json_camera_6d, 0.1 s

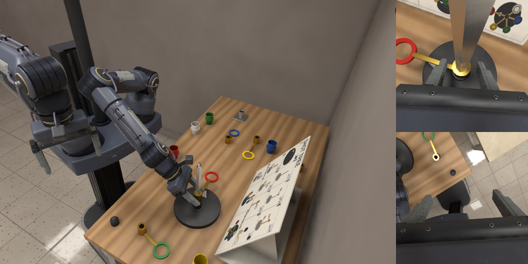R -311 68 645, -2 79 61, -84 32 -44, 110. L 0 228 923, 64 68 35, -21 60 -77, 54. Base. Camera 816, 2 -79 -61
{"right": {"position": [-0.311, 0.068, 0.645], "rotation": [0.549, 0.522, -0.652, -0.835, 0.325, -0.444], "gripper": 0.110}, "left": {"position": [0.000, 0.228, 0.923], "rotation": [0.737, -0.422, -0.528, -0.213, 0.597, -0.774], "gripper": 0.054}, "base": [0.000, 0.000, 0.000]}

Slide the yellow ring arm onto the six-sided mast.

{"right": {"position": [-0.311, 0.068, 0.645], "rotation": [0.550, 0.522, -0.652, -0.835, 0.324, -0.444], "gripper": 0.110}, "left": {"position": [-0.002, 0.226, 0.922], "rotation": [0.737, -0.422, -0.529, -0.213, 0.598, -0.773], "gripper": 0.054}, "base": [0.000, 0.000, 0.000]}
